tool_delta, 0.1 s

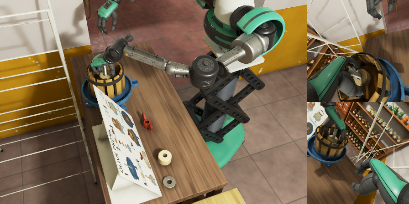R -196 785 1183, 0 100 -1, -77 0 -64, 26, tips 15 26 124, 24 67 125, 6 67 125, -10 40 66, -21 39 60. L -193 847 933, 3 100 2, 86 -1 -51, 58, tips 15 -10 124, 24 -84 126, 6 -83 125, -10 -42 58, -22 -41 52. Base. Camera 1018, 2 74 67, 100 -2 0

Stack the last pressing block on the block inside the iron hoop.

R500500500500500500499t500500500i500500500m500500499r500500499l500500500 L501500473500500500503t500502500i500498500m500498500r500501505l500502503 B500500500
